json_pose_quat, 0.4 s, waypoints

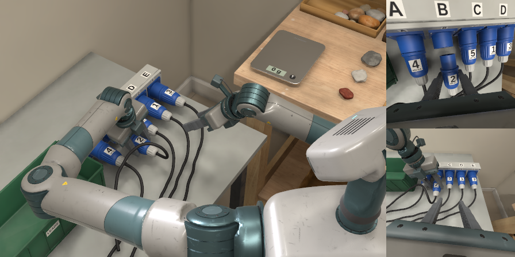R 633 264 887, 42 55 -73, 75 -66 -7, 53. L 659 429 760, 24 -18 -95, 77 -56 30, 48. Camera -478 281 2072, 68 -1 -74, -2 -100 -1
{"right": {"position": [0.633, 0.264, 0.887], "rotation": [0.181, -0.853, -0.369, -0.322], "gripper": 0.053}, "left": {"position": [0.659, 0.429, 0.760], "rotation": [0.135, 0.881, 0.449, 0.067], "gripper": 0.048}}

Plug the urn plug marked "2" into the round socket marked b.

{"right": {"position": [0.633, 0.264, 0.889]}, "left": {"position": [0.659, 0.435, 0.751], "rotation": [0.126, 0.881, 0.452, 0.059], "gripper": 0.038}}
